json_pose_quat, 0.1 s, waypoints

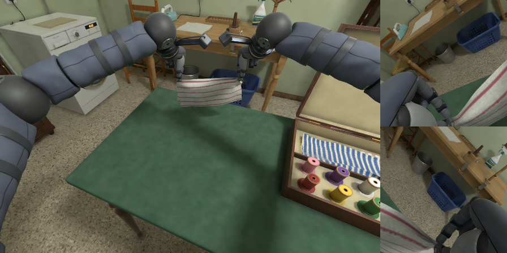R 691 -152 1011, 12 0 -99, 99 1 12, 0, tips 14 40 123, 17 53 124, 7 45 63, -11 43 56, -22 42 51. L 681 58 1011, 12 -1 -99, -99 10 -12, 0, tips 15 -39 123, 17 -52 124, 7 -45 63, -10 -43 56, -22 -42 51. Base. Head 2 45. Camera 131 3 1318, 71 2 -71, 3 -100 0
{"right": {"position": [0.691, -0.152, 1.011], "rotation": [0.042, 0.702, 0.710, 0.041], "gripper": 0.000, "thumb": [0.014, 0.040, 0.123], "index": [0.017, 0.053, 0.124], "middle": [0.007, 0.045, 0.063], "ring": [-0.011, 0.043, 0.056], "little": [-0.022, 0.042, 0.051]}, "left": {"position": [0.681, 0.058, 1.011], "rotation": [0.039, -0.671, 0.739, -0.044], "gripper": 0.000, "thumb": [0.015, -0.039, 0.123], "index": [0.017, -0.052, 0.124], "middle": [0.007, -0.045, 0.063], "ring": [-0.010, -0.043, 0.056], "little": [-0.022, -0.042, 0.051]}, "base": [0.000, 0.000, 0.000], "head": [0.035, 0.787]}

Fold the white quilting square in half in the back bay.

{"right": {"position": [0.686, -0.190, 1.013], "rotation": [0.042, 0.666, 0.743, 0.050], "thumb": [0.016, 0.048, 0.120], "index": [0.018, 0.045, 0.121], "ring": [-0.010, 0.042, 0.056]}, "left": {"position": [0.655, 0.017, 1.013], "rotation": [0.046, -0.707, 0.704, -0.047], "thumb": [0.016, -0.049, 0.120], "index": [0.019, -0.044, 0.121], "little": [-0.021, -0.042, 0.051]}, "head": [0.025, 0.796]}
